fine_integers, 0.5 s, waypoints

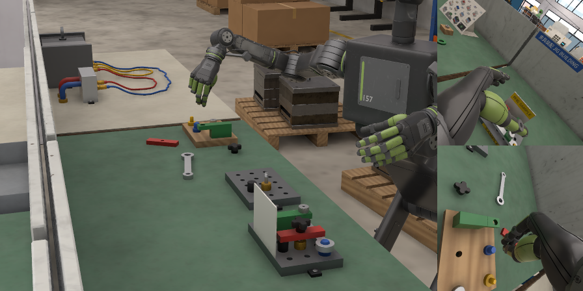R 268 -584 128, 13 -22 -97, 86 51 0, 0, tips 15 41 124, 24 51 126, 6 51 125, -10 40 65, -21 39 59. L 516 258 266, 53 -78 -32, -83 -56 -1, 96, tips 15 12 123, 21 -106 124, 4 -106 125, -13 -107 122, -28 -104 102. Base. Camera 1610 1066 710, -61 -72 -33, -76 65 -1
26765,-58422,12807,14344,25309,-1890,0,1520,4135,12372,2396,5080,12586,619,5098,12488,-954,4038,6479,-2146,3888,5861,51556,25767,26552,19319,-10349,13889,9600,1506,1197,12309,2111,-10564,12424,396,-10617,12530,-1255,-10691,12154,-2814,-10437,10222,0,0,0

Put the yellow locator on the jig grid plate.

26032,-61712,12875,15019,26242,-1107,4859,1523,1478,12412,2391,7880,12529,632,7875,12489,-954,4038,6579,-2146,3888,5961,51563,25744,26551,19311,-10345,13889,9600,1502,1195,12310,2112,-10563,12425,395,-10616,12531,-1257,-10692,12153,-2816,-10436,10223,-9,3,2
